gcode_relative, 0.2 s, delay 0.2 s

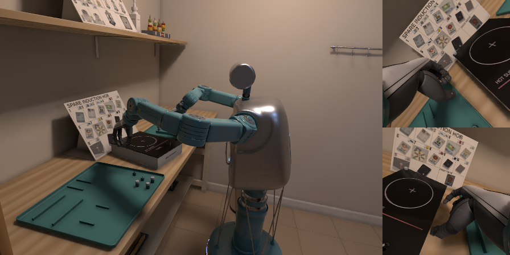R 525 62 104, 8 33 -94, 96 -29 -2, 44, tips 18 1 124, 24 84 125, 5 34 76. L 597 358 118, 1 0 -100, -97 23 -1, 28, tips 15 -25 125, 24 -68 125, 6 -69 126. Base. Camera 57 1163 529, 26 -91 -32, -95 -30 6

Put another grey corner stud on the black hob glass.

T1 G91 G1 X0.0 Y0.0 Z0.0 A0.0 B0.0 C0.0 S43.3
T2 G91 G1 X-39.4 Y34.7 Z-9.2 A0.0 B0.0 C0.0 S27.8
